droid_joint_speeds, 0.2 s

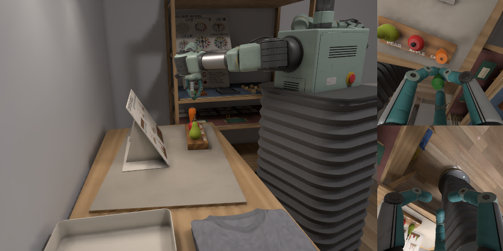R joints 113 59 -91 132 -109 119 43, 349 -261 1139, 0 0 -100, -98 17 0, 35, tips 0 -26 132, 22 13 132, -22 13 133. L joints 83 30 -74 72 -143 124 22, 603 221 1021, -1 0 -100, 91 42 0, 5, tips 0 6 145, 9 -6 146, -12 -7 146. Torso joints 429. Base. Camera -646 893 1306, 85 -43 -30, -46 -89 -3

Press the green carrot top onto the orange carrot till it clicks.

[0.00, 0.00, 0.00, 0.00, 0.00, 0.00, 0.00, 0.76, 0.000, 0.000, 0.000, 0.000, 0.000, 0.000, 0.000, 0.000, 0.000, -0.02, -0.01, 0.00, -0.01, 0.00, -0.02, 0.01, 0.91, -0.005, 0.004, 0.001, 0.000, 0.000, 0.000, 0.000, -0.005, 0.000, 0.000, 0.000, 0.000, 0.00]
